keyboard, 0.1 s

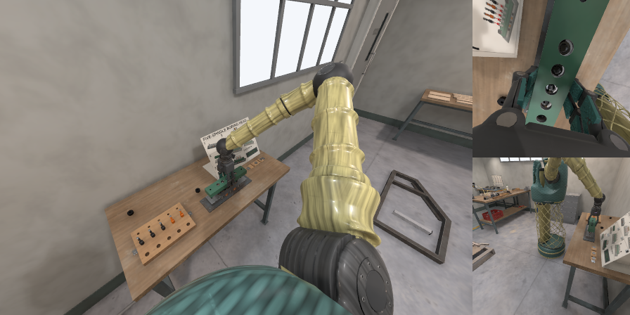R -55 683 615, 0 100 -1, 68 0 -74, 56. Base. Camera 1609, 0 64 77, 100 0 0

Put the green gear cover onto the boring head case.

> f3 x10
